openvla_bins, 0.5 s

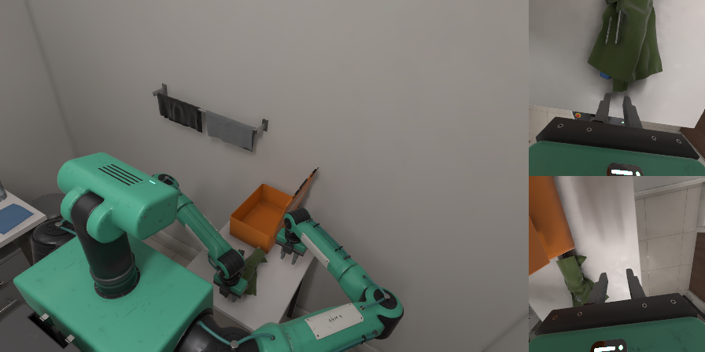R 91 311 1172, -10 78 61, 87 37 -32, 35. L -122 435 1121, -7 75 66, 87 37 -32, 24. Base. Camera 1063, 10 -79 -61

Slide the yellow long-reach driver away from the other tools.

128 128 128 128 128 128 81 133 126 137 128 128 128 55 128 128 128
